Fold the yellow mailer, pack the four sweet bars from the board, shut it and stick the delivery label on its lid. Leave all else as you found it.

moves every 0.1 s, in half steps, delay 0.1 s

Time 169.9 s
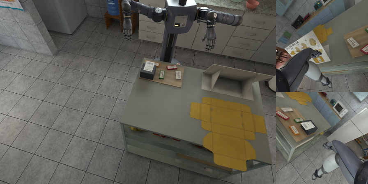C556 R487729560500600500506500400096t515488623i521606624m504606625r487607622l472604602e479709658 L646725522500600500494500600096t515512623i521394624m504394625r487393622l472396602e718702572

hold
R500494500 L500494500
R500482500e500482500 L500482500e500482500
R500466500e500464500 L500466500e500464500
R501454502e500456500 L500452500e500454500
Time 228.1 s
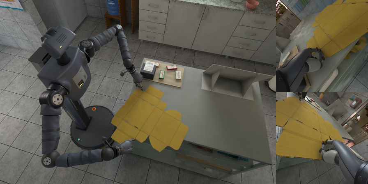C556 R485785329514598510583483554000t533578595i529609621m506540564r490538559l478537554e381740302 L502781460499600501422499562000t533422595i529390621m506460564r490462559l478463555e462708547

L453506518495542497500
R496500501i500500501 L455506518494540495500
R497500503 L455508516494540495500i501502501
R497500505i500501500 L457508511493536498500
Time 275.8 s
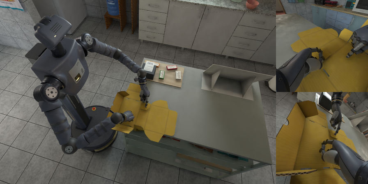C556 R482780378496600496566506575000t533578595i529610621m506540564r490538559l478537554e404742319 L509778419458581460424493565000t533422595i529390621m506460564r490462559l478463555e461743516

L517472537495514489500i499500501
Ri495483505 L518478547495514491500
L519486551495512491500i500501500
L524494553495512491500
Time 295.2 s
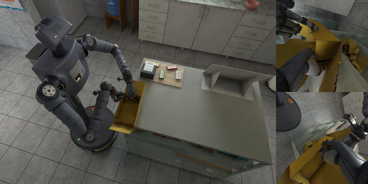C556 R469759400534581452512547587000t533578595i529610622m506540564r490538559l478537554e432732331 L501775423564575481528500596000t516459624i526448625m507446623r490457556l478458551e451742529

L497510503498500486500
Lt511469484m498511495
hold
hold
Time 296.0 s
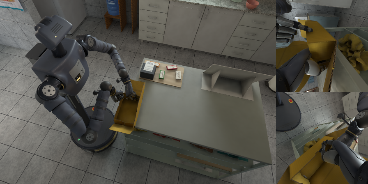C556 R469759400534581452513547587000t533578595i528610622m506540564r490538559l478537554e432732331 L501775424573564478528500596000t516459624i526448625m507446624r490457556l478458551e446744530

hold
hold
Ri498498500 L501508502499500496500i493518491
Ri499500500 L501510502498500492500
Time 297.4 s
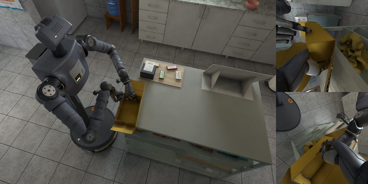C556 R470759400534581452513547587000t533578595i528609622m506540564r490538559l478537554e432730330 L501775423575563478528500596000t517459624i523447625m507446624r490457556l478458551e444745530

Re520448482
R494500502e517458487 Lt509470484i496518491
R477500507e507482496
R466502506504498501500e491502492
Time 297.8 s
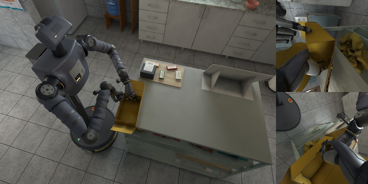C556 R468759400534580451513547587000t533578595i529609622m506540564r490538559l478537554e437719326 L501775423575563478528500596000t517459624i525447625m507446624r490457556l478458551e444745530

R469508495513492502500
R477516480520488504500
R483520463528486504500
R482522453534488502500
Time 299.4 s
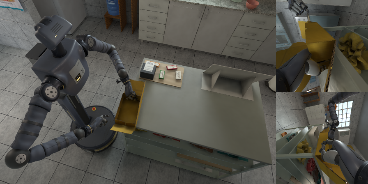C556 R448772364573568506517473595000t533578595i529609622m506540564r490538559l478537554e363698294 L501775423575562478528501596000t517459624i526447625m507447624r490457556l478458551e444745530

R490510480
R503502495503502495500
R502500501
hold
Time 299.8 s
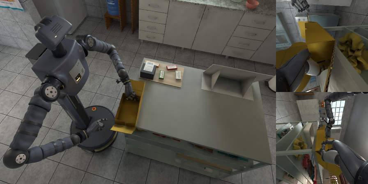C556 R445775359581558505519465592000t533578595i529609622m506540564r490538559l478537554e363697294 L501775423575562478528501596000t517459624i526447625m507447624r490457556l478458551e444745530

Rt500499501
Rt499489512i498500500m500499508r500499503
Rt495464528i495498502m499505534r500497521l501496509
Rt490438530i493495503m499531555r498518553l500502535
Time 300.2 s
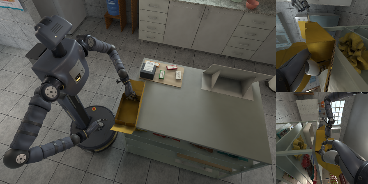C556 R445774359581558505519465592000t532566608i527610622m505538576r491535565l478536556e363697294 L501775423575562478528500596000t517459624i526447625m507447624r490457556l478458551e444745530

Rt487432518i494496503m499564550r497558558l497532552
Rt487447503i497498501m499559526r497571537l492564539
Rt491467495m499536505r499552509l493559514
Rt495484496m500513499l498537494
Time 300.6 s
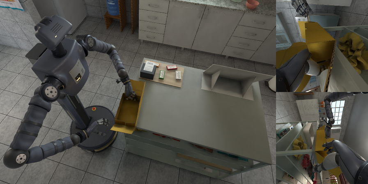C556 R445774359581558505519465592094t517495625i521606624m504601626r487601623l472590609e363697294 L501775423575562478528501596000t517459624i526447625m507447624r490457556l478458551e444745530

Rr500506499l500514494
Rt499502501i500498501m500499500r500499500l501503499
R492512486505504490500t500514501i500490501m500489499r500490500l501491504
R480526468514512477500t500512501i500489501m500489500r500488500l500493504
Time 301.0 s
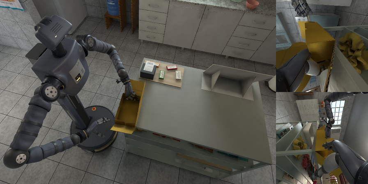C556 R445774359582557505519464591096t515490624i521604625m504604626r487605622l472601604e363697294 L501775423575562478528501596000t517459624i526447625m507447624r490457556l478458551e444745530

R472536456519516471500t500511500i500488500m500488500r500489500l500492503
R471536452520516469500i500489500m500488500r500489500l500489502 Lt506470484
R472534456517516468500t500504499i500488500m500488500r500488500l500488501
R476532461516514470500t500510500i500488500m500488500r500489500
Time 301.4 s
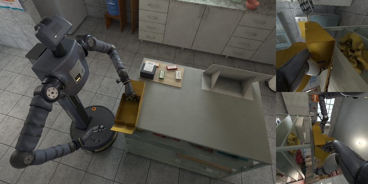C556 R439782348594535501519446582067t515504624i521586625m504586625r487587622l473583610e366708296 L501775423575562478528500596000t517459624i526447625m507447624r490457556l478458551e444745530

R491522471513510480500t500511500i500495500m500495500r500495500
R511510480507508488500t500510500i500495500m500495500r500495500
R531502486503504495500t500502500i500496500
R547498488i500499500m500499500r500499500
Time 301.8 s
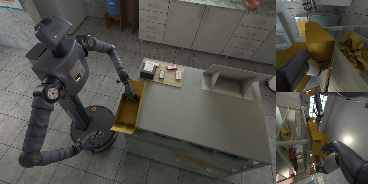C556 R439785343597524498517439577049t515515625i521579625m504579625r487580622l472580609e368714298 L501775423575562478528500596000t517459624i526447625m507447624r490457556l478458551e444745530

R555496488t500505499i500497499m500498499r500499500
R555494488t501516497i500492499m500496499
R550490487496492499500t500501500i500501500m499500500
R546484486491482497500i500503501m500501501
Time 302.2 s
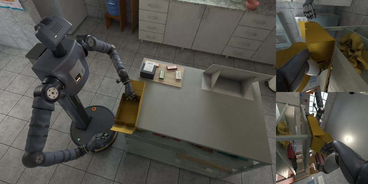C556 R452783340597524500515439578035t516524623i521573625m504575625r487578622l472580609e372715298 L501775423575562478528501596000t517459624i526447625m507447624r489457556l478458551e444745530

R542478487488474495500e527484492
R539472490488472493500t500497500m500501500
R534466500493474496500
R526460511498476501500
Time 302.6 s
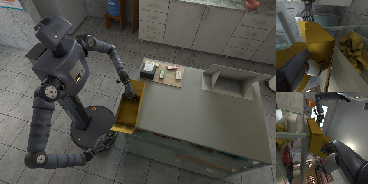C556 R461777339596521518497445584046t515516624i521577626m504577625r487578622l472580609e377712296 L501775423575562478528501596000t517459624i526447625m507447624r490457556l478458551e444745530

R523454522506478505500
R523452527511482509500
R522452531514488519500
R521454535516492525500
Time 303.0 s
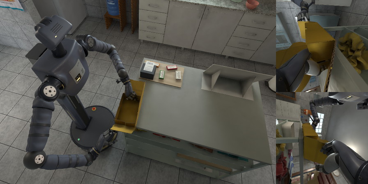C556 R465767345591527532490439579046t515516624i521577626m504577625r487578622l472580609e378707295 L501775423575562478528500596000t517459624i526447625m507447624r490457556l478458551e444745530

R520456540512500528500
R518458545505508532500
R514462548496514530500
R512466548493516527500
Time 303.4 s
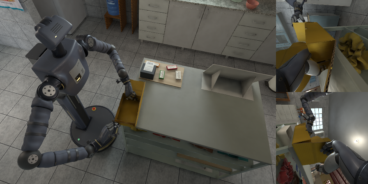C556 R469759355584545529508436576046t515516624i521577626m504577625r487578622l472580609e374701294 L501775423575562478528500596000t517459624i526447625m507447624r490457556l478458551e444745530

R506478536495512518500
hold
R501500502501500502500
hold
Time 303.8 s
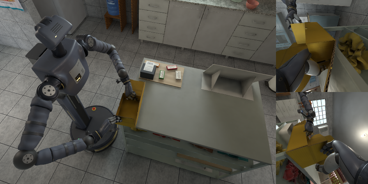C556 R470756359582553524517438577046t515516624i521577626m504577625r487578622l472580609e372700293 L501775423575562478528500596000t517459624i526447625m507447624r490457556l478458551e444745530

Ri500501499
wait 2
R500500500
R499498502 Lt505470485i493519491
hold
Ri500501501
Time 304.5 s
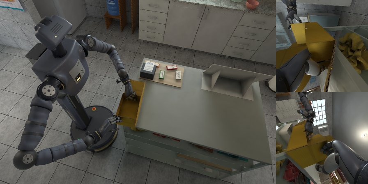C556 R469756359581553524517438577046t515516624i521577625m504577625r487578622l472580609e372700293 L501775423575562478528501596000t517459624i525447625m507447624r489457556l478458551e444745530

hold
hold
R508500514499498502500
R515498531499496504500
R519498536502496506500
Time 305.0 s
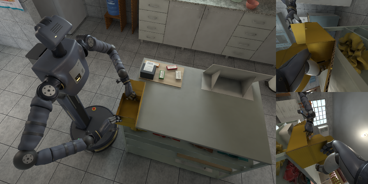C556 R470756361581554525517439577046t515516624i521577626m504577625r487578622l472580609e374701293 L501775423575563478528500596000t516459624i524447625m507447624r490457556l478458551e444745530

R519502536502496506500
R519510534499498504500e532516503
R518518532497498503500i501504500
R517524528495496506500i501505500
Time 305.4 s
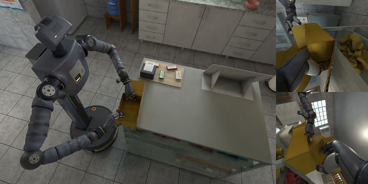C556 R473757368578556527518439577045t515516624i520574625m504577625r487578622l472580609e379703294 L501775423575562478528500596000t516459624i524447626m507447624r490457556l478458551e444745530

R515528523495494512500i501505500
R513524515488492516500i501504500
R511518509479492519500
R511514509473492521500
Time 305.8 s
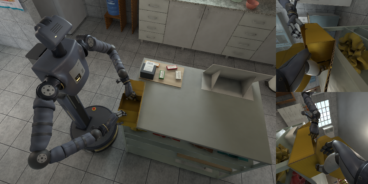C556 R476762373571565526519446582048t515516624i521579625m504577625r487578622l472580609e388704294 L501775423575563478528500596000t516459624i524447626m507447624r490457556l478458551e444745530

R511512509471494521500t500502500i500501500r500497500l500497500
R512512507469494522500t501506500i500497500m500499500r500495500l500495500
R512514507469494524500t501511499i500494500m500498500
R514514506471496523500t501514498i500493500m500497500
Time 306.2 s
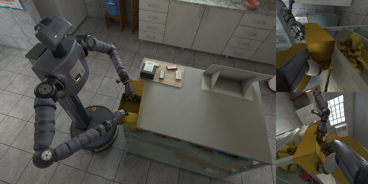C556 R478766374558580513521469593047t515516624i521580625m504577625r487575622l472576609e401692295 L501775423575562478528500596000t516459624i524447626m507447624r490457556l478458551e444745530

R514516506472496525500t501512499
R515518508473496527500t502507499i500498500m500499500
R517520507474498526500t502504500i500501500m500501500
R516518506480500523500t501502500i500502500m500502500
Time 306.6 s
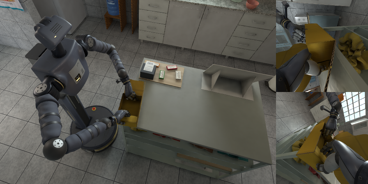C556 R479769373544590499522491597041t514519624i521576625m504574625r487573622l472575609e415679301 L501775423575562478528500596000t516459624i524447626m507447624r490457556l478458551e444745530

R512514505487500519500t500502500i500502500
R511512501488500516500t500501500e550458550
R513512500488500514500m500501500e539478539
R513514502485502519500t499500500e539490539
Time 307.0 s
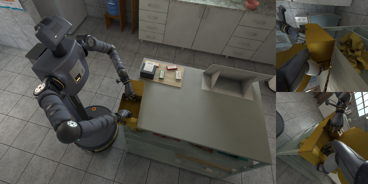C556 R482772373529594485522508597046t515517624i521579625m504577625r487573622l472575609e432665315 L501775424575562478528500596000t516459624i524447626m507447624r490457556l478458551e444745530

R515514502482502522500e531510526
R515516502478504525500e525528515
R516516499476506526500i500501500e532536522
R513512500483504520500t500503500i500499500e524526518
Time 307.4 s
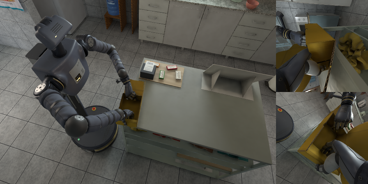C556 R484775373512595471522526594048t515516624i521579625m504578625r487573622l472575609e438670320 L501775423575563478528500596000t516459624i524447626m507447624r490457556l478458551e444745530

Rt500507499i500498500m500499500
Rt500512499i500496500m500498500
R503502503t500514499i500495500m500497500 Lt505471485i495519490m499509495
Rt499511499
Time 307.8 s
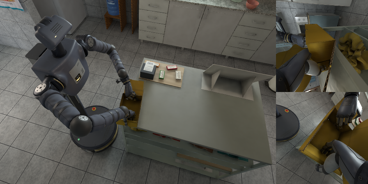C556 R484776372506594466521532592047t516516624i521578625m504578625r487573622l472575609e439671321 L501775423575562478528500596000t516459624i524447626m507447624r490457556l478458551e444745530

Rt499512498i500495499m500496499
R503504503t500512498i500495499m500496499e499510496
R502506499t500512498i500495499e495514491
R501506498500500500500t501511498m500497499e492514488
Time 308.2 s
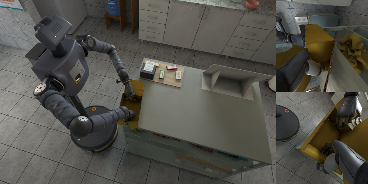C556 R485776372506594466521532593036t515523623i521574625m504574625r487573622l472575609e438673319 L501775423575562478528500596000t516459624i523446625m507447624r490457556l478458551e444745530

R499506498t501514498i500492499m500494499r500497500l500497500e492518488
R499506498502500499500t501514497i500491499m500493499r500496500l500496500e493516490
R501504498t501515497i500491499m500493499r500496500l500496500e493512492
R501504496t501516496i499491498m501493499r500497500l500497500e493518490
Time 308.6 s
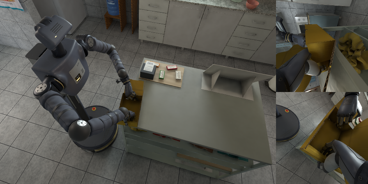C556 R484776371507594468520530593029t515527623i521571625m504571624r487570622l472572609e436676316 L501775424575562478528500596000t516459624i523446625m507447624r490457556l478458551e444745530

R500506494t501517495i499490498m501492498r500497500l500497500e490520486
R500508494502502499500t501518495i499489498m501491498e490518488
R500510492t501519494i500488497m500490497e491516490
R500510492t502520494i500488497r500495499l500499500e491516490
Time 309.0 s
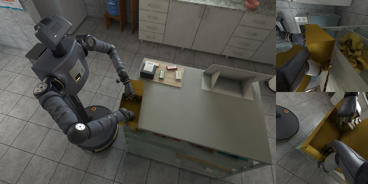C556 R484776370507595469521529593026t514529623i521569625m504570625r487568622l472569609e434680314 L501775424575562478528500596000t516459624i523446625m507447624r490457556l478458551e444745530

R499510490506500498500t502521494i500487497m500490498e485520486 Lt504472486
R499510490515500495500t502522493m500490497l500499500e474526476
R499508490522502496500t503523492i500487496m501490497r501496499l500498500
R500506492524500495500t503523491i499486496m501490497r501496499l500497500
